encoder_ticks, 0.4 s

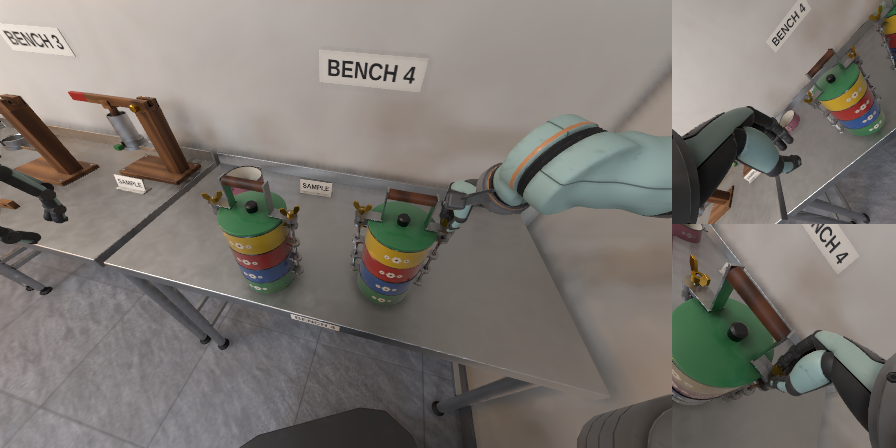R joints 93 102 -64 144 108 -99 116, 393 -284 243, 1 0 -100, 95 -30 0, 6, tips 11 30 105, 18 46 105, 3 50 105. L joints 54 122 -26 130 127 -49 29, 414 286 320, 16 -8 -98, -89 42 -18, 18, tips 13 -24 104, 18 -54 105, 4 -54 105. Torso joints 219. Base. Camera 157 -17 524, 68 -17 -71, -21 -98 3
3103,3207,1325,3687,3273,916,3369,6,11,30,105,18,46,105,3,50,105,2665,3438,1754,3525,3490,1485,2378,18,13,-24,104,18,-54,105,4,-54,105,219,0,0,2048

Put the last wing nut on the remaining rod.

3102,3207,1324,3688,3271,919,3368,16,12,23,105,18,55,105,3,57,105,2665,3439,1753,3525,3491,1486,2378,18,13,-24,104,18,-54,105,4,-54,105,219,0,0,2048
